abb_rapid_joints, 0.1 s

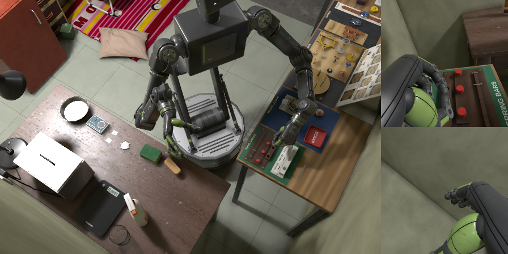R joints 31 34 11 138 24 -80 104, 492 -300 1249, 84 54 -7, 54 -84 6, 96, tips 15 -12 123, 21 106 124, 4 106 125, -13 107 122, -28 104 102. L joints 31 39 -36 93 85 -53 -12, 491 110 862, -14 -49 -86, -77 60 -21, 0, tips 18 -40 106, 20 -51 108, 7 -45 63, -10 -43 56, -22 -42 51. Torso joints 428. Base. Camera 951 -455 2338, -42 15 -90, 40 92 -3
T_ROB_R: MoveAbsJ [30.8,33.9,11.2,138.2,23.5,-80.5,104.2], vmax, fine, tool0;
T_ROB_R: g_MoveTo 96.0;
T_ROB_R: Set_thumb [14.9,-12.0,123.1];
T_ROB_R: Set_index [21.1,105.6,124.2];
T_ROB_R: Set_middle [3.9,106.3,125.3];
T_ROB_R: Set_ring [-12.5,106.7,121.6];
T_ROB_R: Set_little [-28.1,104.4,102.2];
T_ROB_L: MoveAbsJ [30.9,38.8,-36.1,92.9,84.8,-53.3,-12.0], vmax, fine, tool0;
T_ROB_L: g_MoveTo 0.0;
T_ROB_L: Set_thumb [17.7,-40.1,106.1];
T_ROB_L: Set_index [20.4,-50.9,107.9];
T_ROB_L: Set_middle [6.7,-45.2,62.9];
T_ROB_L: Set_ring [-9.9,-42.8,56.0];
T_ROB_L: Set_little [-22.3,-42.1,50.7];
Set_torso [427.8];
Set_base [0.0,0.0,0.0];

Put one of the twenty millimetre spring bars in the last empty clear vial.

T_ROB_L: MoveAbsJ [30.6,36.8,-33.4,87.0,90.5,-53.1,-12.1], vmax, fine, tool0;
T_ROB_L: Set_thumb [17.8,-44.7,103.8];
T_ROB_L: Set_index [20.6,-45.9,104.7];
T_ROB_L: Set_middle [6.7,-45.2,62.8];
T_ROB_L: Set_ring [-10.1,-43.2,56.5];
T_ROB_L: Set_little [-22.0,-42.1,50.6];
